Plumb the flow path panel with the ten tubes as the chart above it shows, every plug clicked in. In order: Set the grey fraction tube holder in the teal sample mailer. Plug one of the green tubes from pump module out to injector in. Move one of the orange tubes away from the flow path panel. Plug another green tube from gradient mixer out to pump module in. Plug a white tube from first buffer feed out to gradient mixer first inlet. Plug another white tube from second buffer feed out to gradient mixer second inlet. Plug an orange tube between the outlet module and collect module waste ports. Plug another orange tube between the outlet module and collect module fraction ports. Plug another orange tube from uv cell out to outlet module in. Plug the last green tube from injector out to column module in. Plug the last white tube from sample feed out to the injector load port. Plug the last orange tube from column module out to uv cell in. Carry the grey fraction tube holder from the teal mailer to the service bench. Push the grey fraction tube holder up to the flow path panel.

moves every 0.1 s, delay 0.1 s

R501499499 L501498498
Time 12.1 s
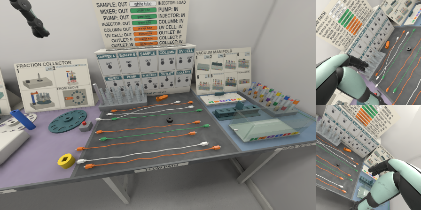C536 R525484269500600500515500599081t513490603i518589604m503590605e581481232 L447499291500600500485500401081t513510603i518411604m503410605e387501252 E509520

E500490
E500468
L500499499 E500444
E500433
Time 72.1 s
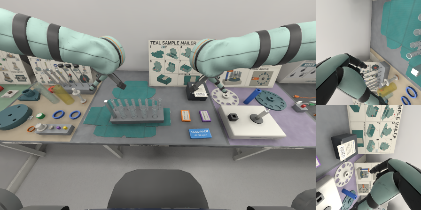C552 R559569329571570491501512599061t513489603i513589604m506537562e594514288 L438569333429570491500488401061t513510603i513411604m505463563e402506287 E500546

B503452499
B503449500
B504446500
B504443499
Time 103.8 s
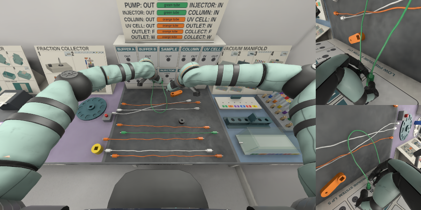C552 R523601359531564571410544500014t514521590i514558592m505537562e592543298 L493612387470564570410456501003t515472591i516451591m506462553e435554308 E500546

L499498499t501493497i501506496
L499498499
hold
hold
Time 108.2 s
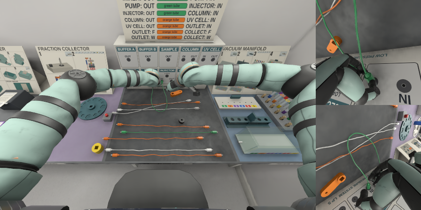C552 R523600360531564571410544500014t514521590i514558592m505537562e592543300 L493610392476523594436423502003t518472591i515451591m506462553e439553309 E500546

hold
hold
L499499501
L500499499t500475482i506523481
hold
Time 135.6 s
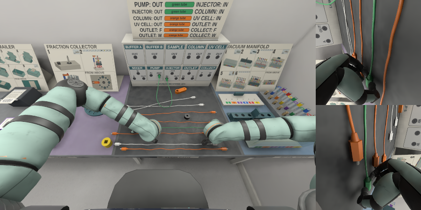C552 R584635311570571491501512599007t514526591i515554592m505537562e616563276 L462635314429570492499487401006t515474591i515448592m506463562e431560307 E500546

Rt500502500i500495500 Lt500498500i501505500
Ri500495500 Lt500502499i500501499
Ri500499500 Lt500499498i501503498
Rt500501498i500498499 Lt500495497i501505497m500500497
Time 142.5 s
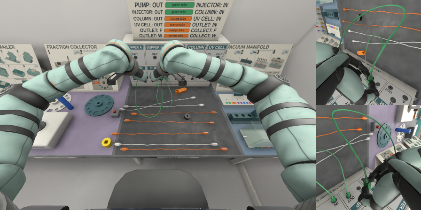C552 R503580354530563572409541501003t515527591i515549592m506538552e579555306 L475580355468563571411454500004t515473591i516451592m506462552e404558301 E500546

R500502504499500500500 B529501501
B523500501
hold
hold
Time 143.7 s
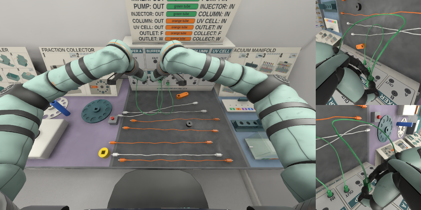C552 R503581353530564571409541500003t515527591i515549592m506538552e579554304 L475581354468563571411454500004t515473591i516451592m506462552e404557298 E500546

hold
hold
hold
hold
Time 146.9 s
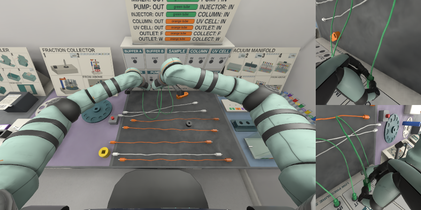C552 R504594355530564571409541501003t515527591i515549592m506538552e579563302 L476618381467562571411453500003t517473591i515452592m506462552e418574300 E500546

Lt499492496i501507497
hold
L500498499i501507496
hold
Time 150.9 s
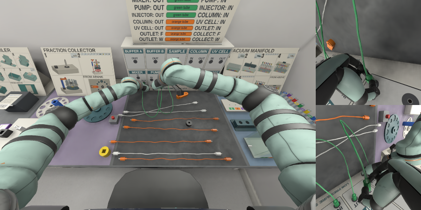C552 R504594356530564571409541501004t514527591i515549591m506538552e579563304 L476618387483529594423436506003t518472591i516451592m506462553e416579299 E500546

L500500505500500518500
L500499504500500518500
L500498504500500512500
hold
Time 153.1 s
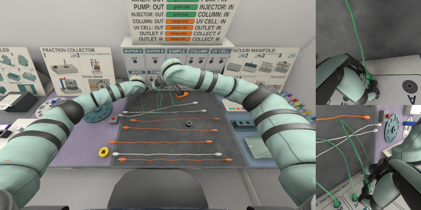C552 R504594355530564571409541501004t514527591i515549591m506538552e579563303 L475618386477524594440420506005t517474591i515450592m506462553e420577300 E500546

Lt500502500i500498500
Lt500503500i500497500
Lt499505500i499494500m500501503
Lt498503500i499495500m500500505
Lt498501500i500498500m500500505
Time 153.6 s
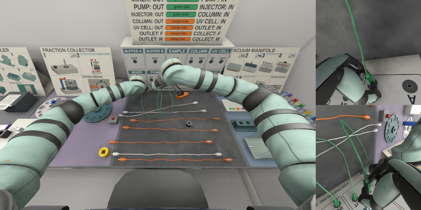C552 R504594355530564571409541501004t514527591i515549591m506538552e579563302 L475618386477524594440420506012t516478591i514444592m506463557e420577300 E500546

Lt498499499m499500505
Lm499501504
Lm500501503
L500498500m500500502
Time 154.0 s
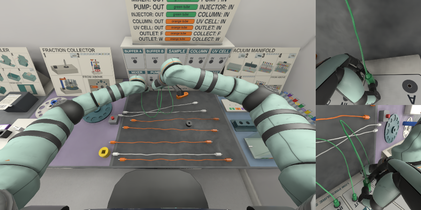C552 R504594355530564571409541501004t514527591i515549591m506538552e579563303 L475618387477524594440420506010t515477590i515445592m505464561e419577300 E500546

L500498502500500498500
L500499502500500496500
L500499498501499494500
L500498495501499490500
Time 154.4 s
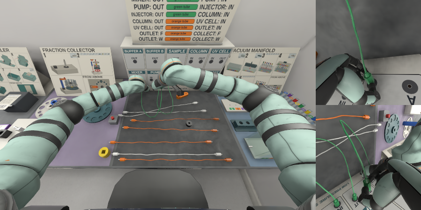C552 R504594355530564571409541501004t514527591i515549591m506538552e579563302 L475618387478526594434425505010t515477590i515445592m505463562e419577300 E500546

L499498493501499487500
L499498491501499485500
L499499491501499484500
L500499492501499485500
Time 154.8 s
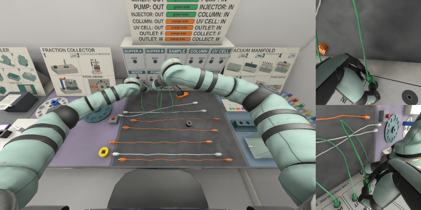C552 R504594355530564571409541501004t514527591i515549591m506538552e579563303 L475618384482529594419442503010t515477590i515445592m505463562e413581296 E500546

L499498493501499487500
L500499494501499490500
L500499496501499493500
L500498497501500496500
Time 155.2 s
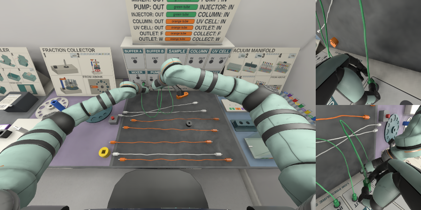C552 R504594355530564571409541501004t514527591i515549591m506538552e579563303 L475618382485531594412453501010t515477590i515445592m505463562e410585292 E500546

L500498498
hold
hold
Lt500498500i500503500
L499499499t500495500i500505500
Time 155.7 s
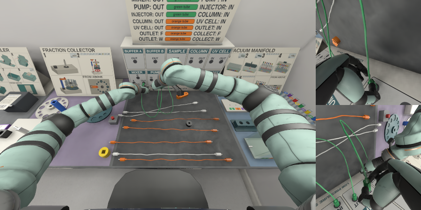C552 R504594355530564571409541501004t514527591i515549591m506538552e579563303 L475618382486530594411454501008t515476590i515446592m505463562e409585292 E500546

Li500505500
L500498499
hold
L500498500t500499500
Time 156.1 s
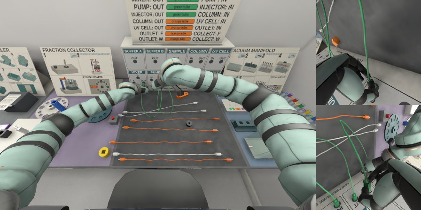C552 R504594355530564571409541501004t514527591i515549591m506538552e579563303 L475618382486530594411454501002t515472590i515450592m505463562e409585292 E500546

L500498501t500502500
L501498502t500498498i501506497m500500499
L501497502t501492496i502510495m500500497
L502497501t501490495i502510494
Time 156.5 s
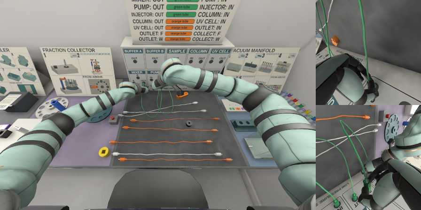C552 R504594355530564571409541501004t514527591i515549591m506538552e579563303 L475618383486531594411454501000t515471589i516453590m505463560e410585293 E500546

L502497501t501491496i502509496m500500497
L501497502t500492497i501508497m500500497
L501498503t500494497i500507497
L500499504t499496498i498504498m500500497
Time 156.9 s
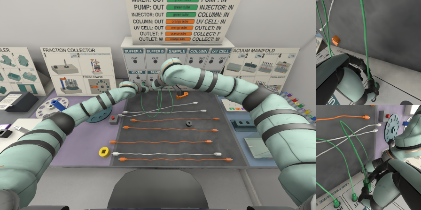C552 R504594355530564571409541501004t514527591i515549591m506538552e579563303 L475618383486531594411454501000t515471589i516454591m505463557e410585293 E500546

L500499506t500497499i500503499
L500499507t500498500i500502500m500500498
Lt500497500m500499498
Lt500495500i500503500
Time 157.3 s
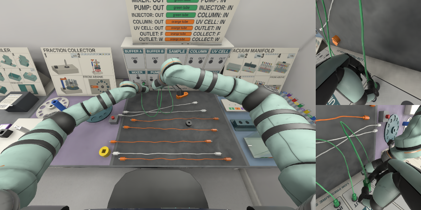C552 R504594356530564571409541501004t514527591i515549591m506538552e579563304 L476618384486530594411454501001t515472589i516454590m505463554e411585294 E500546

Lt500495499
Li501504499m500500499
hold
hold
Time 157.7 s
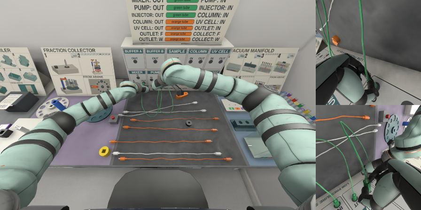C552 R504594356530564571409541501004t514527591i515549591m506538552e579563304 L476618384486530594411454501001t516472589i516454590m505462553e411585294 E500546

Lt500494499
Li500505499
hold
L500500507
L500500508
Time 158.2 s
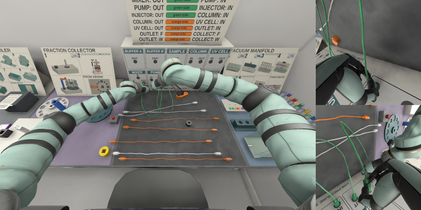C552 R504594356530564571409541501004t514527591i515549591m506538552e579563304 L476618384486530594411454501001t516472589i516454590m505462553e411585294 E500546

L499499509
L499500510
L498501511t500493499
L498501511t499492498i501506498
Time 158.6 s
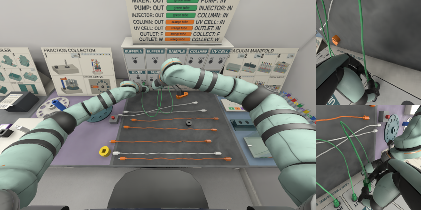C552 R504594356530564571409541501004t514527591i515549591m506538552e579564305 L476618385486530594411454501002t516472588i516454589m505462553e411585295 E500546

Rt502507497 Lt499491498i501507498
Lt499490497i501508497
Lt500489497i502509497
hold
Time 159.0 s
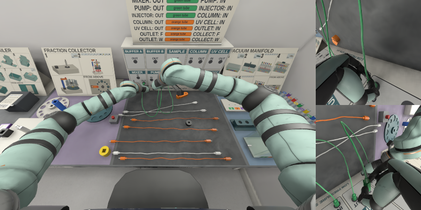C552 R504594356530564571409541501004t515527591i515549591m506538552e579564305 L476618386486530594411454501002t516472588i516454589m505462553e411585295 E500546

Li502509496
hold
hold
L499501511
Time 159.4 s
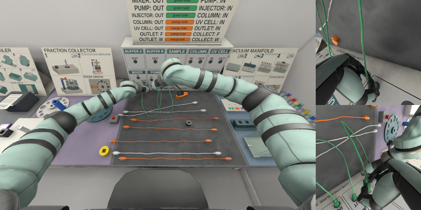C552 R504594356530564571409541501004t516527591i515549591m506538552e579564305 L476618386486530594411454501002t516472588i516454589m505462553e411585295 E500546

Lt500488496i502510496
hold
Lt499489497i501509497
L498500508
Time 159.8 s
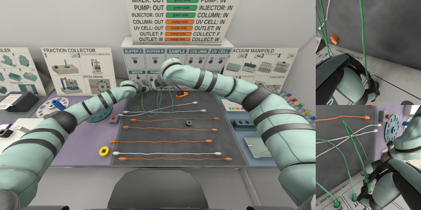C552 R504594356530564571409541501004t516527591i515549591m506538552e579564304 L476618386486530594411454501001t517472588i517454590m505462553e412584295 E500546

Lt499490497
Lt499493499i496504498
L501501507t500496501i496501500
L503500507t500498502i497500501
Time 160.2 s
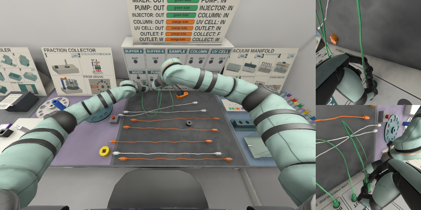C552 R504594356530564571409541501004t516527591i515549591m506538552e580564304 L475619386486531594411454501000t515468586i518458588m505462553e412584295 E500546

L504497508t500500503i499499502
Lt500501503i499498503m500500501
L503495508t500502503m500500502
L503495509i499497503m500501503
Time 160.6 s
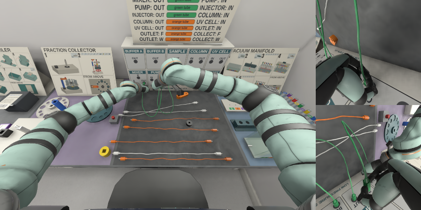C552 R504594356530564571409541501004t516527591i515549591m506538552e580563304 L475619386486531594411454501000t516468587i517458588m505463554e412584295 E500546

Li499495503m500501503
L502495509t499502504i498493504m500500503
Rt499507497 Lt499503504m500500503
Lt499502503i499495504
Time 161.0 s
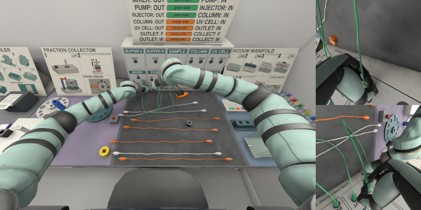C552 R504594356530564571409541501004t516527591i515549591m506538552e580563304 L475619386486530594411454502000t516468586i517457587m505463557e412584295 E500546

Lt499501503i499497504m500500501
Lt499500502i499498503m500500498
L503496508m500500498
L502496505t499502503i499495504m500500499
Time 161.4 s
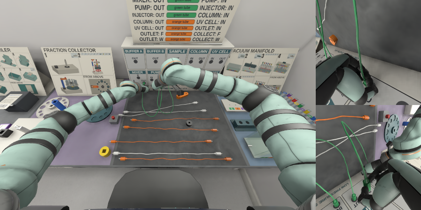C552 R504594356530564571409541501004t515527591i515549591m506538552e580563304 L475619386486531594411454502000t517468586i517457586m505463557e412584295 E500546

L501497503t498507504i498489505m500501503
L501498501t498510505i498485505m500500504
L501498499t497512505i497486504m500500504
L500498495t498510503m500499503
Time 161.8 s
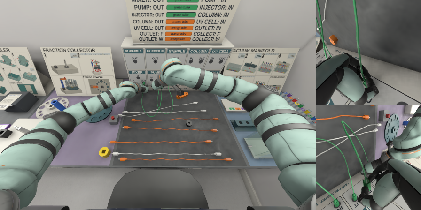C552 R504594355530564571409541501004t515527591i515549591m506538552e579563303 L475619386486530594411454501006t515474589i515446591m505464560e411584294 E500546

L500495488499500499500t499504500
L501489480496500496500m500500501
L502484475493500493500t500499500
L499481474490499492500i500501500
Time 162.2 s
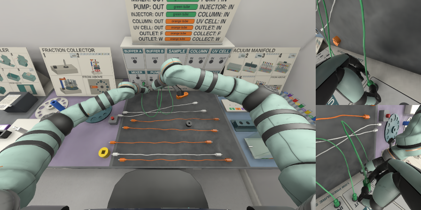C552 R504594355530564571409541501004t515527591i515549591m506538552e579563303 L475616378487537592409459504015t514480590i514442591m505463562e406584291 E500546

L495480476487497493500
L490480477485497494500
R499499499 L486481478484496496500
R495498499501500500500 L482482479484495499500
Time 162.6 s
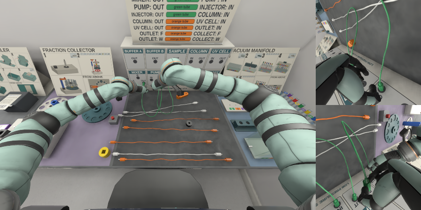C552 R503594355530564571409541501004t515527591i515549591m506538552e579563303 L472609369488554583406468507013t514479591i514442591m505464562e398576290 E500546

R490499500502500500500 L479483480486495502500
R483501503504500500500 L479485481491495505500
R477503507505500500500 L481487482494495508500
R475509513505500500500t500508496 L486489486498495509500
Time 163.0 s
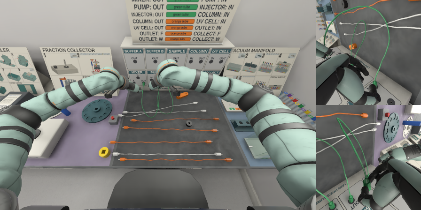C552 R496595357530561574409541503004t515527591i515549591m506538552e572565304 L462603359477566571407463505013t514479591i514442591m505464562e392567289 E500546

R476515520504500500500t501510495i502491495 L490492490500496508500
R484521527t501512494i502490494 L494495494501498506500
R493525532t501513493i502489493 L498497496501499504500
R499526533499500501500t501514492i503487492
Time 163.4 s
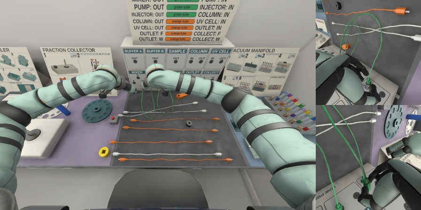C552 R489603367530558575409541505004t515527591i515549591m506538552e561569305 L458601357469563571411455501013t514479591i514442591m505464562e391564289 E500546

R501522532497500501500t502516492i502486491
R502514528495499501500t502515492 L501498499
R501506522495499501500
R501501513497500500500
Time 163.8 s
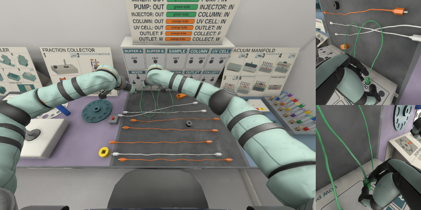C552 R489612382529564571409541501003t514527591i515549591m506538552e551568304 L458601356468563571411454501013t514479591i514442591m505464562e391564289 E500546

R502499505498500500500
R502498501t502514492i503488492
Rt502509495i502492495
Rt501507497i501493497
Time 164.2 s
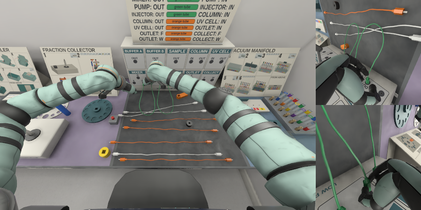C552 R489613384530565570409541500003t514527591i515549591m506538552e549567305 L458601356468563571411454501013t514479591i514442591m505464562e391564289 E500546

hold
hold
hold
hold
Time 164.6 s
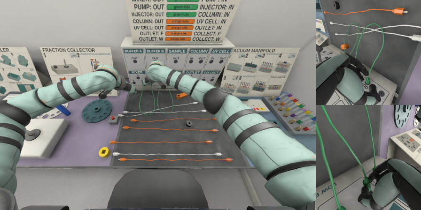C552 R489612384530565570409541501004t515527591i515549592m506538552e549567305 L458601356468563571411454501013t514479591i514442591m505464562e391564289 E500546

hold
L502498499
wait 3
R501497499
R501497500
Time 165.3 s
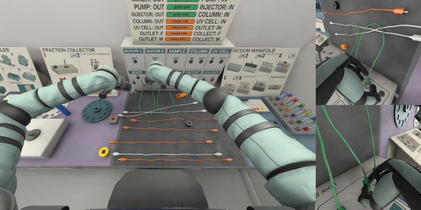C552 R489612384530565570409541501004t515527591i515549592m506538552e549567305 L458601356468563571411454501013t514479591i514442591m505464562e391564289 E500546

R501498501
hold
R501498500
R501498501
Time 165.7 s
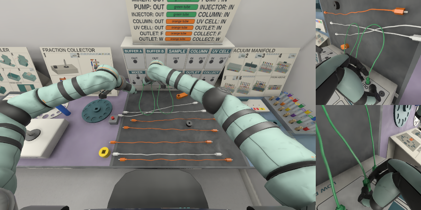C552 R489612385530565570409541501004t515527591i515549592m506538552e548567305 L458601356468563571411454501013t514479591i514442591m505464562e391564289 E500546

R502498502
R502498502
R501497502t501509496i502493496
R502497502501500500500t501510495i502492495
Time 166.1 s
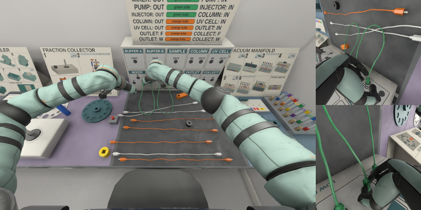C552 R489612386529565570409541500004t515527591i515549591m506538552e547566305 L458601356468563571411454501013t514479591i514442591m505464562e391564289 E500546

R502498502505498500500t500512494i502490494
R502499501509496500500t500513493i501489493
R503499500512495500500t500515493i501488493
R502499500515494500500t500516492i501487492
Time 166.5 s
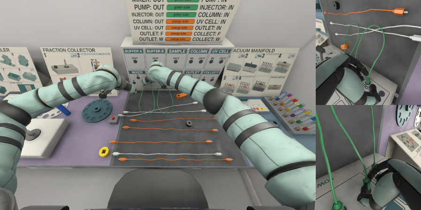C552 R489611387525554581409541501003t516528591i519548591m506538552e551569305 L458601357468563571411454501013t514479591i514442591m505464562e391564289 E500546

R502500500516493500500
R502499500516493500500
R502499500514493500500
R502499500511494500500
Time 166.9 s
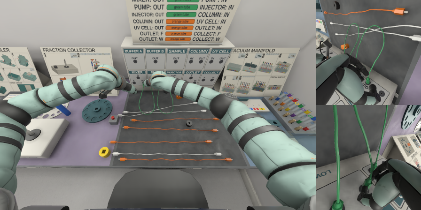C552 R488611387516535592409541500003t516528591i515549591m506538552e558574303 L458601357468563571411454501013t514479591i514442591m505464562e391564289 E500546

R502498500507497500500
hold
R501498501
hold
